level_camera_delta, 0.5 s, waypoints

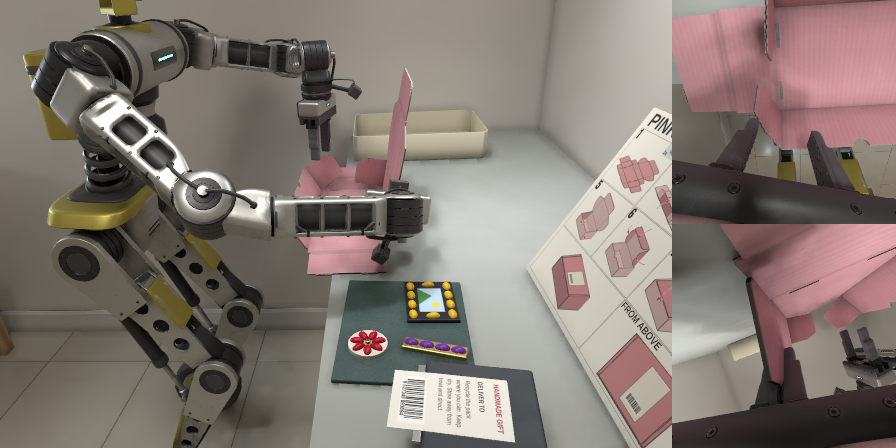R 85 384 874, 1 30 95, -99 -15 6, 3. L -55 346 1097, -1 100 0, -33 -1 -94, 56. Base. Camera 1230, -3 44 90, 100 6 0

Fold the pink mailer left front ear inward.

R500500500500500498497 L492506516492479455509 B500500500
